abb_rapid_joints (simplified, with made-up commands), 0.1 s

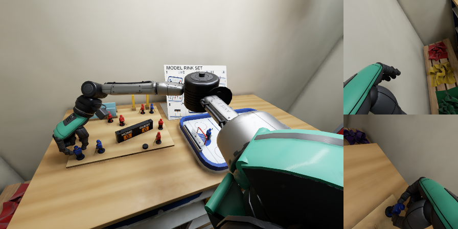R joints 101 38 -101 81 124 -57 -56, 550 -76 52, 0 1 -100, 5 100 1, 11, tips 15 28 124, 15 65 126, 6 44 74, -10 40 66, -21 39 59. L joints -35 61 86 127 89 -97 7, 314 463 233, 0 0 -100, -100 0 0, 96, tips 15 12 123, 21 -106 124, 4 -106 125, -13 -107 122, -28 -104 102. Torso joints 231. Base. Head -46 29. Camera 126 -65 440, 54 -63 -56, -71 -70 10
T_ROB_R: MoveAbsJ [100.6,38.2,-100.6,80.8,124.0,-56.8,-56.2], v10, fine, tool0;
T_ROB_R: g_MoveTo 11.2;
T_ROB_R: Set_thumb [14.9,28.2,124.2];
T_ROB_R: Set_index [15.2,64.9,125.6];
T_ROB_R: Set_middle [6.5,43.8,74.5];
T_ROB_R: Set_ring [-10.0,40.5,65.7];
T_ROB_R: Set_little [-21.1,39.1,59.5];
T_ROB_L: MoveAbsJ [-35.0,60.7,86.2,126.6,89.1,-96.8,7.3], v10, fine, tool0;
T_ROB_L: g_MoveTo 96.0;
T_ROB_L: Set_thumb [15.0,12.0,123.1];
T_ROB_L: Set_index [21.1,-105.7,124.2];
T_ROB_L: Set_middle [4.0,-106.2,125.3];
T_ROB_L: Set_ring [-12.5,-106.9,121.5];
T_ROB_L: Set_little [-28.2,-104.4,102.2];
Set_torso [230.6];
Set_base [0.0,0.0,0.0];
Set_head [-45.8,28.7];

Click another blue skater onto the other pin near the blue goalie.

T_ROB_R: g_MoveTo 7.1;
T_ROB_R: Set_thumb [14.9,29.6,124.3];
T_ROB_R: Set_index [15.2,61.4,125.5];
T_ROB_R: Set_middle [6.4,43.4,74.3];
T_ROB_R: Set_ring [-10.0,40.5,65.8];
T_ROB_R: Set_little [-21.6,39.1,59.7];
Set_base [0.0,0.1,0.0];
Set_head [-45.6,28.6];
